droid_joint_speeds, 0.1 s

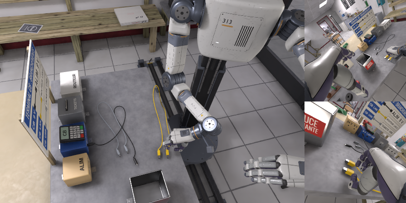R joints 12 0 -38 87 -49 -111 104, 473 -165 856, 16 -28 -95, 17 -93 31, 11, tips 17 29 106, 17 66 108, 7 44 74, -10 40 66, -22 39 60. L joints 74 20 -46 49 107 -90 -62, 652 93 1179, -11 -33 -94, -2 94 -33, 96, tips 15 12 123, 21 -106 124, 4 -106 125, -13 -107 122, -28 -104 102. Torso joints 818. Base. Camera 956 -214 1774, -63 -7 -77, -18 98 6

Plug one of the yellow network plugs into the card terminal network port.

[-0.02, -0.01, -0.02, -0.04, 0.00, 0.06, 0.03, 0.89, 0.000, 0.000, 0.000, 0.000, 0.000, 0.000, 0.000, 0.000, 0.000, 0.000, 0.000, 0.000, 0.000, 0.000, 0.000, 0.00, 0.00, 0.00, 0.01, 0.00, 0.00, 0.00, 0.00, 0.000, 0.000, 0.000, 0.000, 0.000, 0.000, 0.000, 0.000, 0.000, 0.000, 0.000, 0.000, 0.000, 0.000, 0.000, 0.000, 0.000, 0.000, 0.00]
